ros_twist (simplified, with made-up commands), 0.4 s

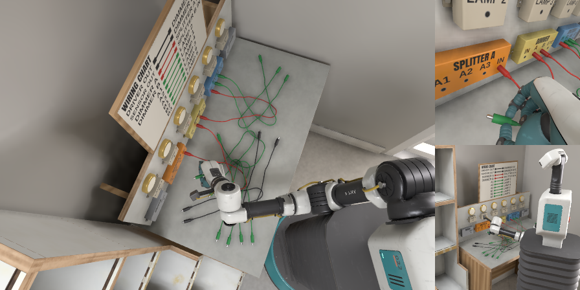R 496 -361 839, 39 -4 -92, 1 -100 5, 2, tips 18 34 106, 19 57 107, 7 45 63, -10 43 56, -22 41 51. Base. Camera 403 -122 1985, 1 -29 -96, -99 15 -6

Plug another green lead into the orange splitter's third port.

twist: {linear: {x: 0.014, y: -0.062, z: 0.048}, angular: {x: -0.20, y: -0.13, z: -1.04}}
gripper: {position: 0.000}
thumb: {thumb_x: -0.001, thumb_y: 0.005, thumb_z: -0.002}
index: {index_x: 0.000, index_y: -0.004, index_z: 0.000}
middle: {middle_x: 0.000, middle_y: 0.000, middle_z: 0.000}
ring: {ring_x: 0.000, ring_y: 0.000, ring_z: 0.000}
little: {little_x: 0.000, little_y: 0.000, little_z: 0.000}
cmd_vel: {linear: {x: 0.000, y: 0.000}, angular: {z: 0.000}}
